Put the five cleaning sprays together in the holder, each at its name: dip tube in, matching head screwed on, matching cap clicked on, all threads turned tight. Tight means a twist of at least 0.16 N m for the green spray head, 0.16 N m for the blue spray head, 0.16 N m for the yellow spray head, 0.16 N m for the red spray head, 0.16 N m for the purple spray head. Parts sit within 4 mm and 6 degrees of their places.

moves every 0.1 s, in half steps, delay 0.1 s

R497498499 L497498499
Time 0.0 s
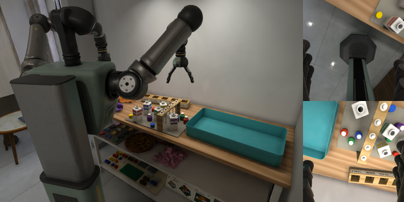C524 R542590520499600500403499523126t500425645i523574647m500574647r477574647e541503444 L424582537500600500597500476126t500576645i523426647m500426647r477426647e354500507

R497494499 L497496499
R497486497e497490505 L497488497e503490501
R497474497e499476504 L497476497e503478503
R497464497e500464506 L497464497e503466503
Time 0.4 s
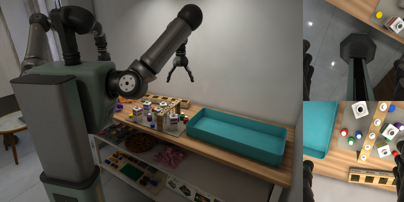C524 R542588520499600500403499523126t500425645i523574647m500574647r477574647e541503444 L423581537499600500597500476126t500576645i523426647m500426647r477426647e354499507

R497456499e498460507 L497456497e503460501
R497446499e494456506 L497446499e504456499
R497446499e494456506 L497448499e506456498
R497452499e497458505 L497454499e504458501
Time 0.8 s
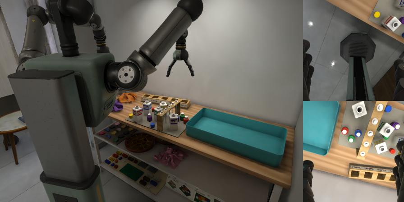C524 R542577520499600500403499523126t500425645i523574647m500574647r477574647e540491444 L424569537500600500597500476126t500576645i523426647m500426647r477426647e354488506

R497458497e498460507 L497458499e503460503
R497460497e500460506 L497462499e503462503
R497458499e498460507 L497460497e503460503
R497456499e498460507 L497458497e503460501
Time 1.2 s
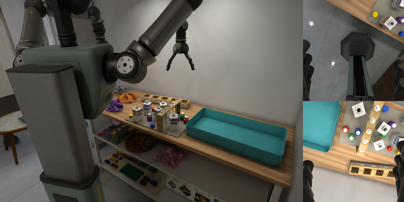C524 R542569520499600500403499523126t500425645i523574647m500574647r477574647e540485444 L423562537499600500597500476126t500576645i523426647m500426647r477426647e355481506

R497458497e498460507 L497458497e503460501
R497458497e498460507 L497458499e503460503
R497458499e498460507 L497458499e503460503
R497458499e498460507 L497460499e503460503
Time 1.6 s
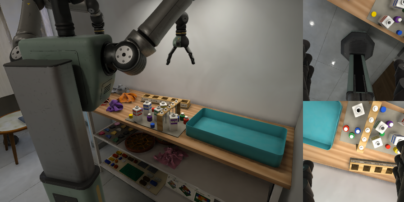C524 R542559520499600500403499523126t500425645i523574647m500574647r477574647e540474444 L423551537500600500597500476126t500576645i523426647m500426647r477426647e354470506

R497456499e498458507 L497458497e503460501
R497456497e497458505 L497456497e503460501
R497458497e500460506 L497458497e503460503
R497456497e500460506 L497458497e503460503
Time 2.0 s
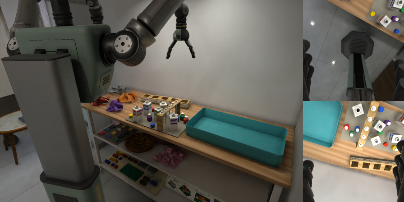C524 R542550520499600500403499523126t500425645i523574647m500574647r477574647e540464444 L423542537499600500597500476126t500576645i523426647m500426647r477426647e354461506

R497458499e500460506 L497460499e503460503
R497468499e502464508 L497468499e504464505
R497480497e502476508 L497480499e502476508
R497490497
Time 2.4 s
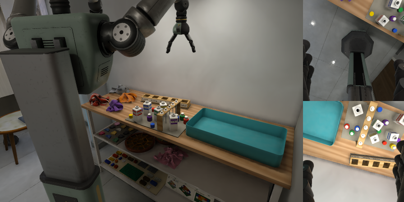C524 R542544520499600500403499523126t500425645i523574647m500574647r477574647e541457444 L424536537500600500597500476126t500576645i523426647m500426647r477426647e354453507

hold
hold
L497496497
hold
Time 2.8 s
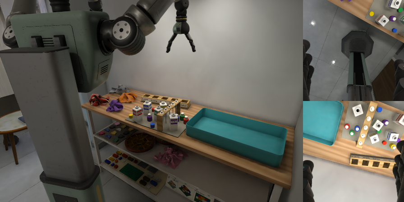C524 R542544520499600500403499523126t500425645i523574647m500574647r477574647e541457444 L424536537499600500597500476126t500576645i523426647m500426647r477426647e354453507

hold
B500500496
B501501489
R497498499 B503501481
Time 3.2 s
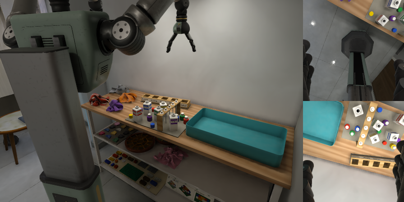C524 R543543519499600500403499524126t500425645i523574647m500574647r477574647e541457444 L424536537500600500597500476126t500576645i523426647m500426647r477426647e355453507

B504501473
B504501466
B505502458
B506502452
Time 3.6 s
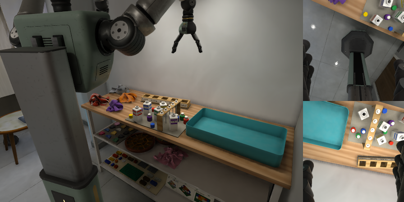C524 R553544507499600500406499534126t500425645i523574647m500574647r477574647e543457433 L437536538499600500594500466126t500576645i523426647m500426647r477426647e365453516

B507503446
B508503439
B509503434
B509503430
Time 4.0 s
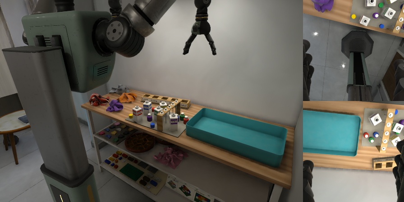C524 R566543486499600500413499550126t500425645i523574647m500574647r477574647e544457414 L458536537499600500586500449126t500576645i523426647m500426647r477426647e383453528

B509503426
B510503421
B511503421
B511503418
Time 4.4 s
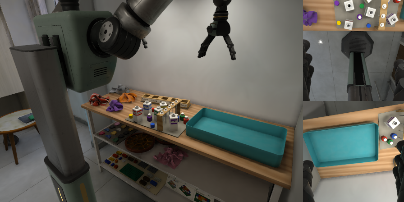C524 R578543455499600500427499569126t500425645i523574647m500574647r477574647e540457390 L485536529499600500572500431126t500576645i523426647m500426647r477426647e410453538

B511503416
B510503415
B510503416
B511504417
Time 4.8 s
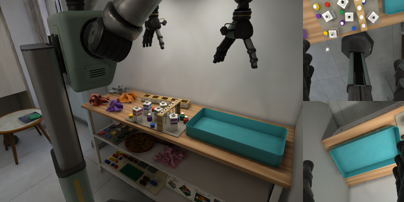C524 R583544423499600501444499583126t500425645i523574647m500574647r477574647e532457371 L508536516499600500555500417126t500576645i523426647m500426647r477426647e433453541

B511504419
B510503422
B509503427
B509503429
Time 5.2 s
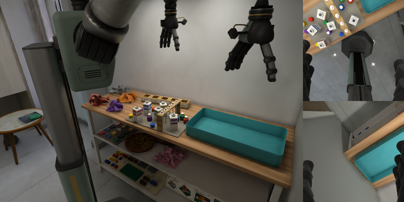C524 R579544385499600501468499595126t500425645i523574647m500574647r477574647e514457346 L531536495499600500531500405126t500576645i523426647m500426647r477426647e469453538

B509503434
B508502440
B507502447
B506502452
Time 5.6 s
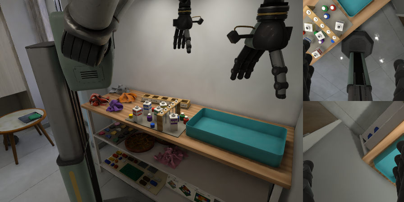C524 R571544362499600501484499599126t500425645i523574647m500574647r477574647e503457336 L542536478499600500515501401126t500576645i523426647m500426647r477426647e486453532

B505502459
B504502467
B503501474
B502501481
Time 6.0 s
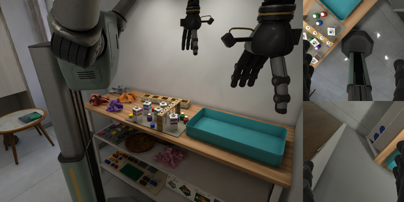C524 R563543346499600501496499600126t500425645i523574647m500574647r477574647e490457327 L549536465499600501503501400126t500576645i523426647m500426647r477426647e501453524

B501501489
hold
hold
hold
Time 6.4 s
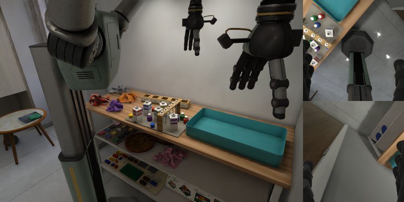C524 R561543344499600501498499600126t500425645i523574647m500574647r477574647e488457327 L549536463500600500501500400126t500576645i523426647m500426647r477426647e503453523

hold
hold
L493510513t500499500i500501500m500501500r500501500e495498506
L488524527t500495500i500505500m500505500r500505500e488496516
